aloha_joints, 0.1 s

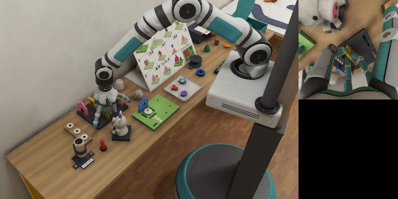R joints -32 49 87 -3 42 49, 583 321 63, 5 -1 -100, 97 -25 5, 12, tips 0 -13 144, 107 -35 134, 10 11 145, -10 11 145, -107 -35 134. Torso joints 712. Base. Camera -31 1097 1083, 33 -64 -70, -89 -46 0
[-0.565, 0.859, 1.515, -0.057, 0.729, 0.858, 0.08, 0.000, -0.013, 0.144, 0.107, -0.035, 0.134, 0.010, 0.011, 0.145, -0.010, 0.011, 0.145, -0.107, -0.035, 0.134, 0.712, 0.000, 0.000, 0.000]

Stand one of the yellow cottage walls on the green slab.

[-0.565, 0.849, 1.516, -0.056, 0.737, 0.858, 0.00, 0.000, -0.008, 0.141, 0.101, -0.033, 0.139, 0.004, 0.006, 0.142, -0.004, 0.006, 0.142, -0.102, -0.033, 0.139, 0.712, 0.000, 0.000, 0.000]
